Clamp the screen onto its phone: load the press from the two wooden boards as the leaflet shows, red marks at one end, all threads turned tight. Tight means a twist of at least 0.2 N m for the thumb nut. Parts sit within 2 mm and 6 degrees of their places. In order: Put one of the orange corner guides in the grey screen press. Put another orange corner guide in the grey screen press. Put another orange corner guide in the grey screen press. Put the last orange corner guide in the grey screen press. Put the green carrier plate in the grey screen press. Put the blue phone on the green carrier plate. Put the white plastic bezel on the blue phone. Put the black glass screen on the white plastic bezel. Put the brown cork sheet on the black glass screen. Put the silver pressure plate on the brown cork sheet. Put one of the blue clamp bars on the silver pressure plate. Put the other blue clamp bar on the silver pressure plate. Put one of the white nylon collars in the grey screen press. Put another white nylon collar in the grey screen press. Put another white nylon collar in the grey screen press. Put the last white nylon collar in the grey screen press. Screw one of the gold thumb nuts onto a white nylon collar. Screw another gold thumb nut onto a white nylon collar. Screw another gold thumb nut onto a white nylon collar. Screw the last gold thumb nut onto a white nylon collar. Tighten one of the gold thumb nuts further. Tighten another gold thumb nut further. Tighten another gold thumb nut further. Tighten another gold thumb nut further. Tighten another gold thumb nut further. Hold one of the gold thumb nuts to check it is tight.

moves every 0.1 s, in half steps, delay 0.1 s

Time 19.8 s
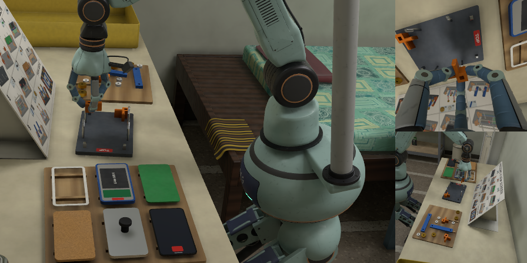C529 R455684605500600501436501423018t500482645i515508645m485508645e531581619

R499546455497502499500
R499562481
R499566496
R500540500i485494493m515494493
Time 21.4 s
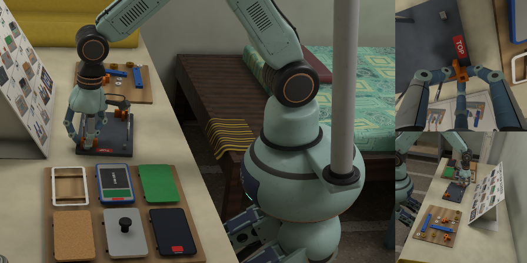C529 R454704597498600498434497425020t500482645i515510646m485509646e522587614

hold
Rt500505498i492496496m508496496
Rt500501500i499500500m501500500
Rt500498500i502501500m498501500
Rt500496500i503502500m497502500
hold
Ri502501500m498501500
Rt500499500
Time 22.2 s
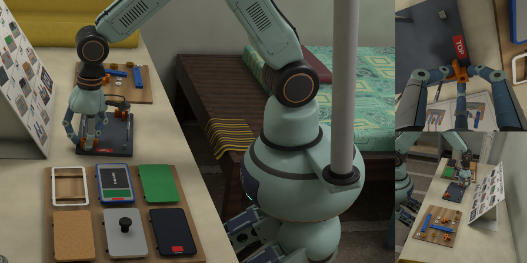C529 R454704597498600498434497425028t500477645i519512646m482511646e522587614

hold
R500498500i501501500m498501500
Ri502501500
R500482500t500499501i502501500m498501500
R500452500t500498501i502500500m498500500
R499430503
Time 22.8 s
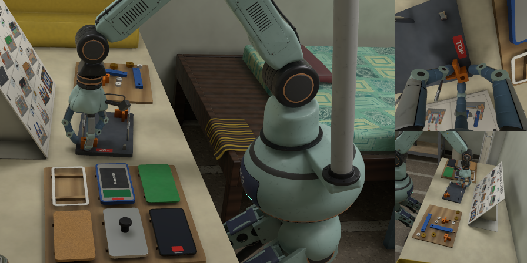C529 R454703597498600498434497425032t500476646i520513646m480513646e522587614

R500426507500502500500
R499438523500508500500
R500460546502514499500
R499480573502520499500
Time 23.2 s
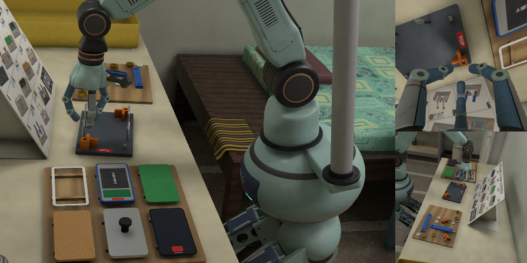C529 R454688599497600498433497426034t500475646i522512646m478512646e529582617

R498494600499528498500
R499500619499534498500
R500502628502538499500
R500502628502538499500
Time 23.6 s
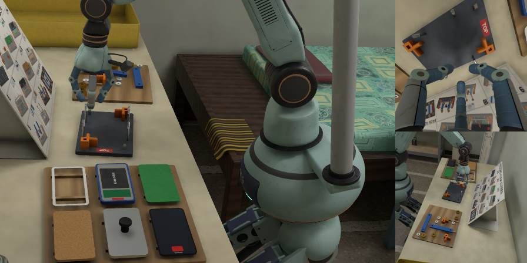C529 R454685620498600498419497441034t500475646i522512646m478512646e531580623

R498502629502538499500
R498506629502538499500
R501510630502538499500
R499512631502538499500
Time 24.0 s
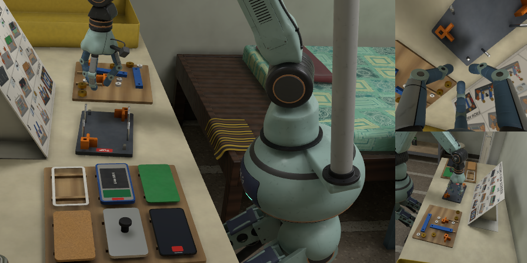C529 R454686648498600498406498467034t500475646i522512646m478512646e529581630

R498518629503536498500
R498524625503536498500
R499528624502536499500
R500528611502532499500
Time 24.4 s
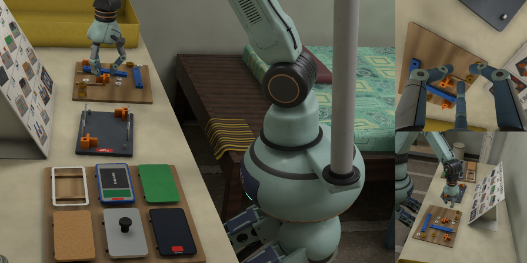C529 R454690677500600499400500495034t500475646i522512646m478512646e522587642

R500528589503526501500
R499520559503518501500
R498510526
hold
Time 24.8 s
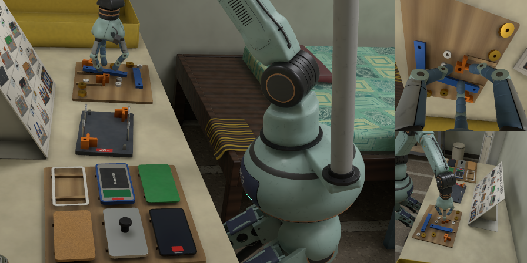C529 R454695696500600499401500515034t500475646i522512646m478512646e518593652

hold
hold
R499510498
R498522497
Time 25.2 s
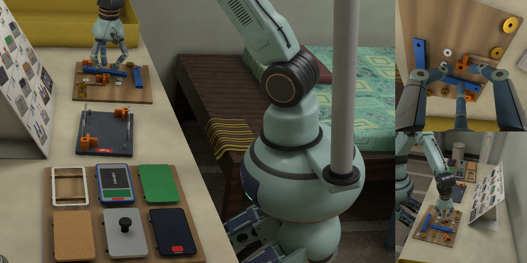C529 R454695697500600500401500516034t500475646i522512646m478512646e517594652

R498530497
R500532500
R500528500
R500524500
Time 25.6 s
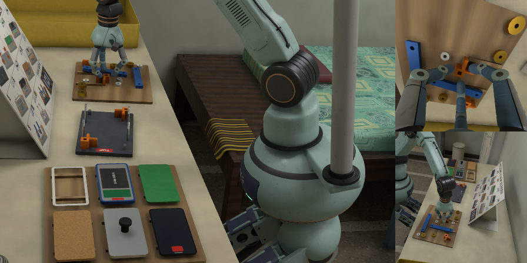C529 R454701696500600500401500516034t500475646i522512646m478512646e516596653

R502514499
hold
hold
Rt500504500i497498500m504498500
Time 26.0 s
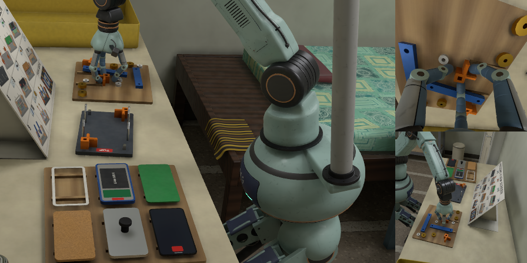C529 R454704696500600500401500516034t500475646i521512646m478512646e515597654

hold
Rt500504500i497498500
Rt500504500i497498500m504498500
Rt500504500i497498500
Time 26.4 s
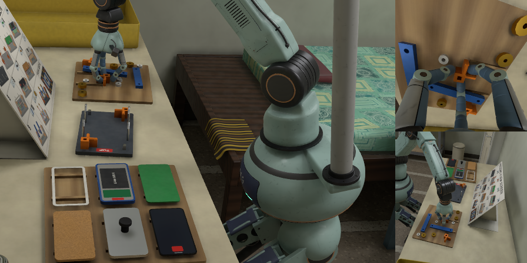C529 R454704696500600500401500516025t500480646i518511646m482510646e515597654

Rt500499500i501500500m501499500
Rt500503499i495497498m505497498
Rt500508497i490494495m510494495
Rt500512494i485492492m514492492
Rt500511495
R500494500m513493493
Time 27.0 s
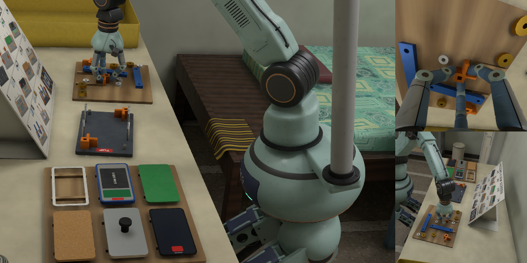C529 R454704696500600500401500516021t500482646i517509645m484509646e515597654

R499470498
R499446496500496500500m513493493
R501442477500482500500
R499450455500464500500
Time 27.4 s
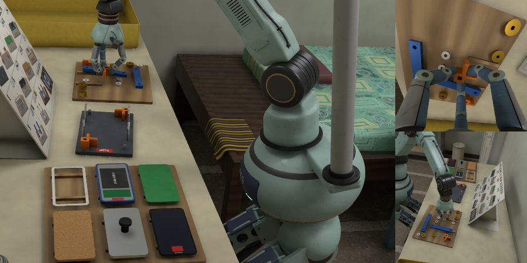C529 R454697695500600500401500513020t500482646i516509645m484509645e517594652

R494462424500442500500
R494468398499422498500t500511495i487492493m514492492
R496472387501412497500m514492493
R496474384500408500500
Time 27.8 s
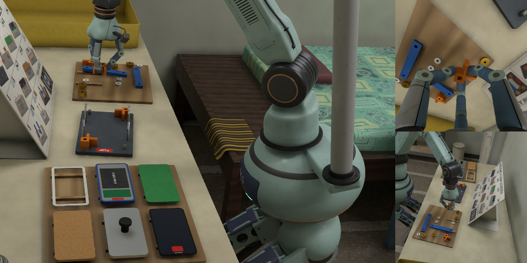C529 R453688677500600500406500465020t500482646i516509645m484509645e521588643

R495480385499408498500
R495484385499410498500
R494494395499418498500
R496506409499428498500
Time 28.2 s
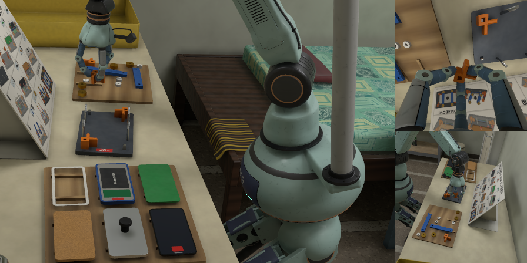C529 R452684653500600501450501414020t500482646i516509645m484509646e526583633

R497526435498448501500
R498544465498472501500
R500560486499488498500t500509496i489493495m512494494
R499562496t500507497i491495496m509495495
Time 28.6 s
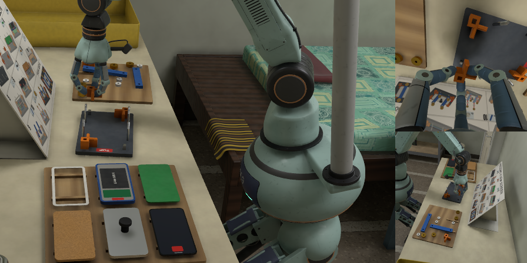C529 R451691640500600500481500402021t500482646i516509645m484509646e525583628

R500540500498500501500
hold
hold
hold
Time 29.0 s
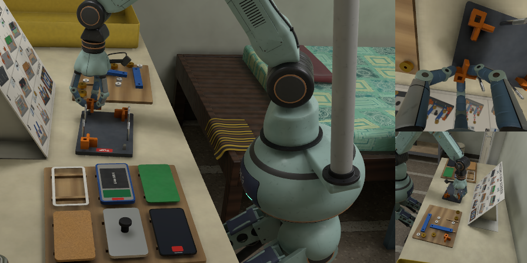C529 R451698640500600500482500402021t500482646i517510646m484509645e521586629

R498506497500502500500
R497512495m510495496
R498510497
R499508498
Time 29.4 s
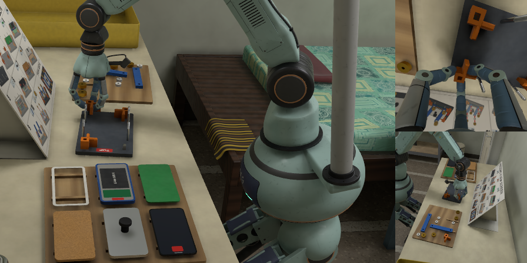C529 R451700640500600500481500402021t500482646i517510646m484509646e521587629

R500512500
R500518500
R500520500t500509496i489494495m511495495
R499514498t500507497i491494496m510496496
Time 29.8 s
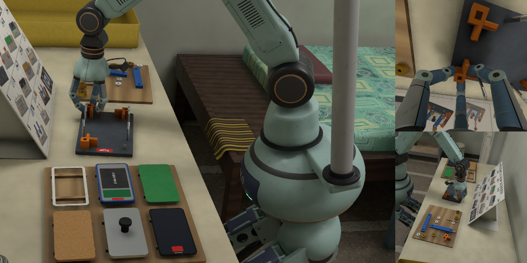C529 R451703640500600500481500402021t500482646i517509646m484509646e519588629

Rt500508496i490494495m510495495
Rt500509496i488493495m512494494
Rt500511495i486493493m513494493
Rt500512495m514494493
Rt500509496i489494495m510495495
Rt500503499i496498499m504498499
R500502500t500499500i501500500m499501500
Rt500497500i503502500m497502500
Rt500496500i503502500m497502500
hold
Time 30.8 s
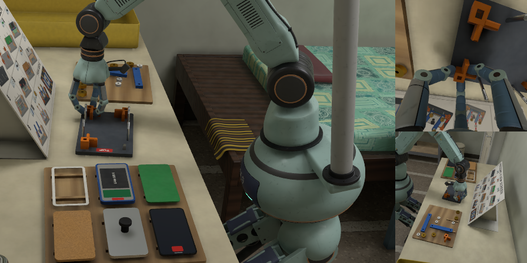C529 R451704640500600500481500402025t500479646i518510646m483509646e519588629

hold
Rt500499500i501501500m498501500
Rt500499500m498502500
Ri501501501
R500494500t500499501i501501501m498501501
R500468500m499501501
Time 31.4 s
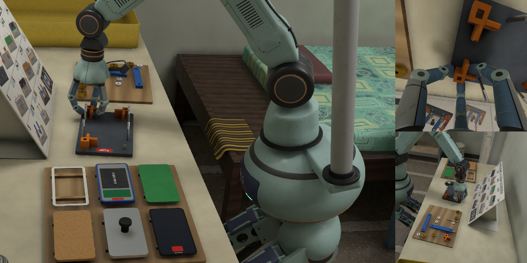C529 R451704640500600500481500402032t500476646i521512646m479512646e519588629

R500442500500502500500t500499500
R501428504
R498430511500504500500
R496448529500512500500
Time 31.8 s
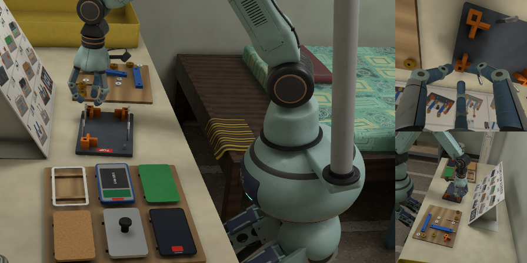C529 R451693640500600500480500402034t500475646i522512647m478513647e524584628

R492470552500522500500
R487490581500532500500
R484502605500542500500
R484510615502548499500
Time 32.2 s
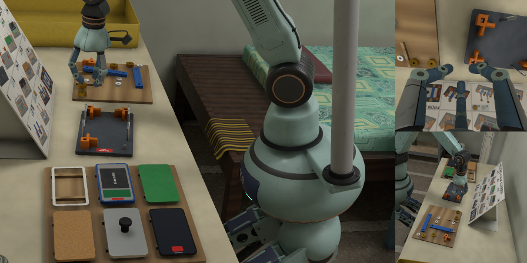C529 R449685651499600500465500407034t500475646i522512647m478513647e525584632

R484514619502550499500
R484516622500550500500
R484518622500550500500
R483518621501550502500
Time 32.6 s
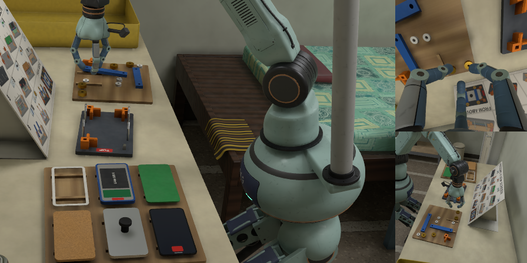C529 R445688678500600499432500426034t500475646i522512647m478513647e517591644

R482518623503550501500
R484518622503550501500
R484518615501548502500
R487518596501540502500
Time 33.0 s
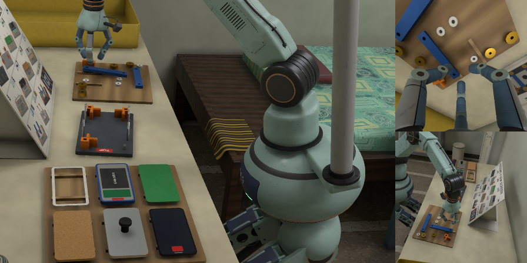C529 R442692704501600500410500457034t500475646i522512647m478513647e510603659

R490518574501530502500
R494512538501516502500
R498504511
hold
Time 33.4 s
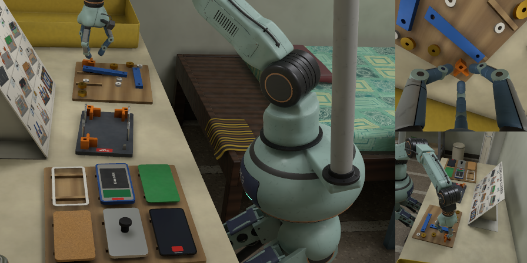C529 R440695720500600499402500479034t500475646i522512647m478513647e507615669

hold
R498512501500498500500
R498522501500496500500
R497530499
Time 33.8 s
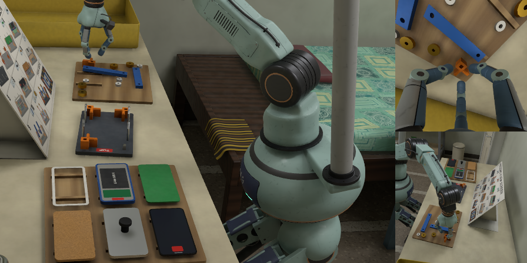C529 R440696721500600500402500479034t500475646i522512647m478513647e507615669

R497532499
R500530500
R500524500
R500512500
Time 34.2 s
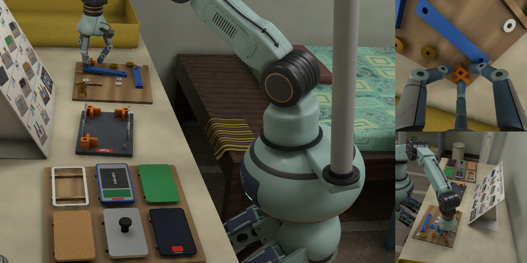C529 R439703721500600500403500477034t500475646i522512647m478513647e506617670

hold
hold
Rt500504500i495498500m505497500
hold
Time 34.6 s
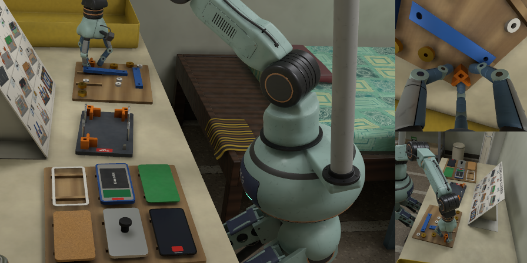C529 R439704721500600500403500477034t500475646i522512647m478513647e506618670

Rt500504500i495497500m505497500
Rt500504501i495497500m505497500
Rt500504501i499500500m501499500
Rt500502499i496498498m504498498
